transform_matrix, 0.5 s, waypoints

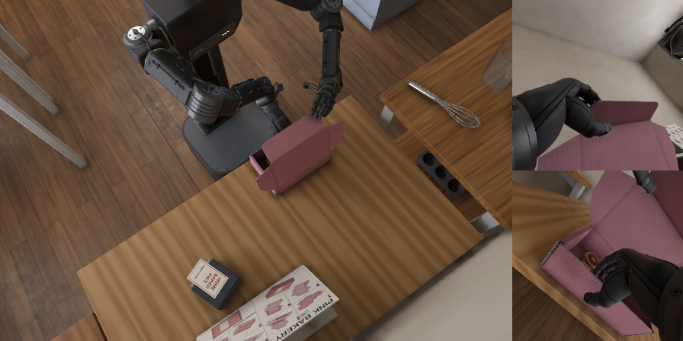R 468 32 843, 21 -5 -98, 98 -1 21, 36, tips 13 15 105, 18 63 105, 4 63 106, -11 64 102, -23 65 92. L 543 82 1016, 41 -91 -10, -24 1 -97, 36, tips 13 -15 104, 18 -64 105, 4 -63 105, -11 -64 102, -23 -65 91. Base. Camera 978 -371 2122, -34 17 -93, 62 78 -9
right matrix: 0.018 0.978 0.207 0.468 0.999 -0.007 -0.053 0.032 -0.051 0.207 -0.977 0.843; gripper: 0.036; thumb: 0.013 0.015 0.105; index: 0.018 0.063 0.105; middle: 0.004 0.063 0.106; ring: -0.011 0.064 0.102; little: -0.023 0.065 0.092
left matrix: -0.882 -0.235 0.408 0.543 -0.421 0.006 -0.907 0.082 0.211 -0.972 -0.104 1.016; gripper: 0.036; thumb: 0.013 -0.015 0.104; index: 0.018 -0.064 0.105; middle: 0.004 -0.063 0.105; ring: -0.011 -0.064 0.102; little: -0.023 -0.065 0.091
base: 0.000 0.000 0.000

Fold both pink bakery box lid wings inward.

right matrix: -0.100 0.984 0.146 0.473 0.992 0.087 0.093 -0.008 0.079 0.154 -0.985 0.897; gripper: 0.035; thumb: 0.013 0.016 0.105; index: 0.018 0.063 0.106; middle: 0.004 0.064 0.106; ring: -0.011 0.063 0.102
left matrix: -0.821 -0.410 0.396 0.537 -0.422 -0.031 -0.906 0.143 0.384 -0.912 -0.148 1.020; thumb: 0.012 -0.014 0.105; ring: -0.010 -0.064 0.102
